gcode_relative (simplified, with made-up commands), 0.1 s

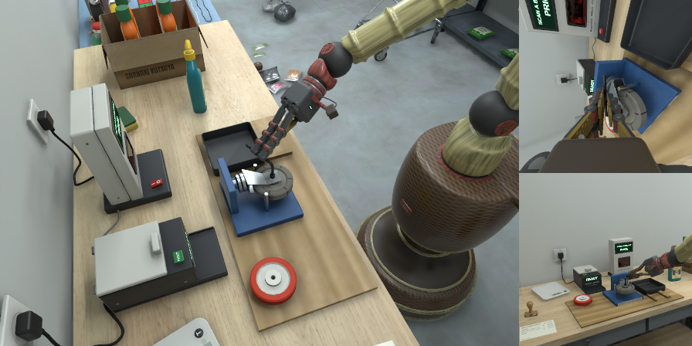R 707 -44 140, 80 35 -49, -45 -19 -87, 5. Camera 890 508 754, -19 -61 -77, -94 33 -3

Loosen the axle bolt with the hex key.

G91 G1 X0.2 Y-0.3 Z-2.5 A0.0 B0.0 C0.0 S0.4
